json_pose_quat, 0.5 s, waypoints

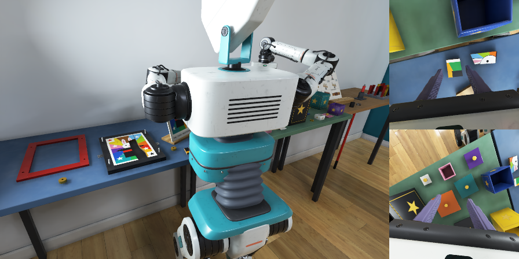R 450 -400 1028, 0 0 -100, 43 90 0, 74. L 516 -59 861, 0 0 -100, -100 -8 0, 66. Base. Camera -529 346 1323, 85 -31 -42, -33 -94 3
{"right": {"position": [0.450, -0.400, 1.028], "rotation": [0.001, -0.219, -0.976, -0.001], "gripper": 0.074}, "left": {"position": [0.516, -0.059, 0.861], "rotation": [0.001, 0.734, -0.679, -0.001], "gripper": 0.066}, "base": [0.000, 0.000, 0.000]}

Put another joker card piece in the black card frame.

{"left": {"position": [0.515, -0.058, 0.847], "rotation": [0.002, 0.736, -0.677, 0.000], "gripper": 0.054}}
